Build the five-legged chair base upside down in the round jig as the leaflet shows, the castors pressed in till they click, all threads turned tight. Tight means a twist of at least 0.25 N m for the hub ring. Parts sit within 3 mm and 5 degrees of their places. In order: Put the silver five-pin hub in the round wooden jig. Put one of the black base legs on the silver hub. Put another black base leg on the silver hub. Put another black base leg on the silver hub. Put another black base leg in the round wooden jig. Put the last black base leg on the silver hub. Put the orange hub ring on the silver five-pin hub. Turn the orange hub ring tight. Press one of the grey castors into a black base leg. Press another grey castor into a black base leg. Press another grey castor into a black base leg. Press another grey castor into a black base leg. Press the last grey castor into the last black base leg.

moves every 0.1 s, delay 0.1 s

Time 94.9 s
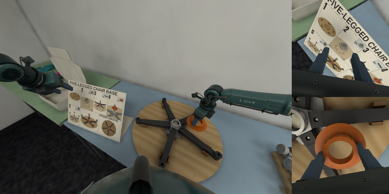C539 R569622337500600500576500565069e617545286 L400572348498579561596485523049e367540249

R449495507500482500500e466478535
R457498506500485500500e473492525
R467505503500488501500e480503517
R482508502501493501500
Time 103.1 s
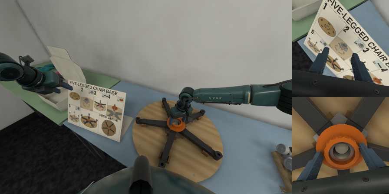C539 R547628339499600500413499451079e603542300 L400571348498579561596485523049e367539249

R500501500500475500500
R500500500
hold
R500500500500501500460
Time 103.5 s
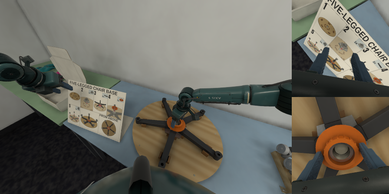C539 R547628339499600499426499433079e603542300 L400571348498579561596485523049e367539249

R500500500500500500460
R500500500500500500460
R501500501500500500490
R501500501500509500490
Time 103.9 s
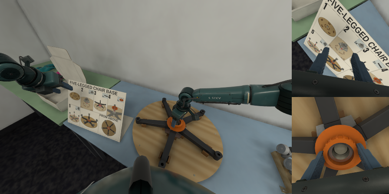C539 R547628339498600499426498433068e603542300 L400571348498579561596485523049e367539249

R501500501500530500490
R501500501500547500500e500498501
R501500501500554500500
R502500502499554500500
